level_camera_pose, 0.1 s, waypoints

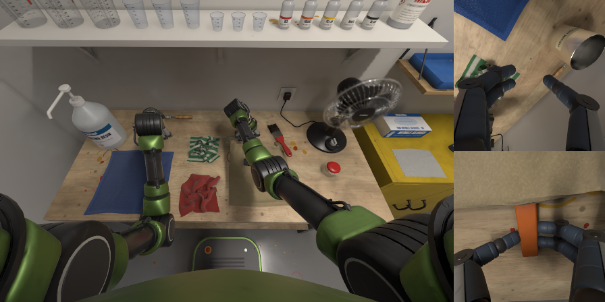R 106 777 559, 0 100 0, -100 0 1, 19, tips 0 -19 128, 12 17 130, -12 17 130. L -284 615 497, 0 94 34, -50 -30 81, 40, tips 0 29 145, 12 -28 146, -12 -28 146. Base. Head 0 58. Camera 1677, 0 85 53, 100 0 0
R527694390500600500400500501019t500500500i500500500m500500500 L429654374500594534450470581040t500500500i500500500m500500500 B500500500 E500500

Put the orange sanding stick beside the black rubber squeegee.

R526692401500600500400500501004t500507497i500495498m500494498 L429654374500594534450471582040i500499500 E498500
